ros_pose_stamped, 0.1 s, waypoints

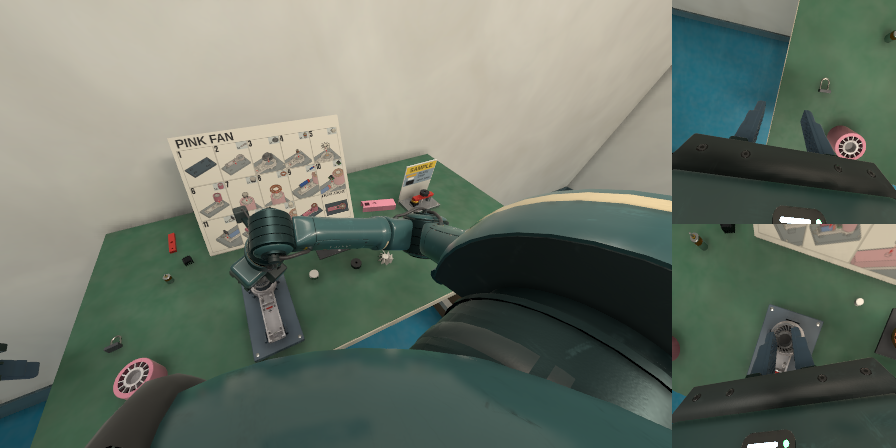R 424 -71 67, 43 15 -89, 33 -95 0, 22. L 436 303 111, 32 6 -95, -18 -98 -12, 50. Base. Camera 96 -47 501, 58 -41 -71, -58 -82 0
right_pose: {position: {x: 0.4237, y: -0.0712, z: 0.0669}, orientation: {x: -0.959, y: -0.161, z: -0.228, w: 0.038}}
right_gripper: {position: 0.0215}
left_pose: {position: {x: 0.4355, y: 0.3031, z: 0.1113}, orientation: {x: -0.981, y: 0.098, z: -0.159, w: 0.044}}
left_gripper: {position: 0.0505}
base: {forward: 0.0000, left: 0.0000, turn_left: 0.000}

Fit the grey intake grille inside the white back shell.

right_pose: {position: {x: 0.4240, y: -0.0731, z: 0.0622}, orientation: {x: -0.961, y: -0.156, z: -0.225, w: 0.036}}
right_gripper: {position: 0.0000}
left_pose: {position: {x: 0.4357, y: 0.3022, z: 0.1113}, orientation: {x: -0.981, y: 0.099, z: -0.160, w: 0.044}}
base: {forward: 0.0001, left: -0.0004, turn_left: 0.000}
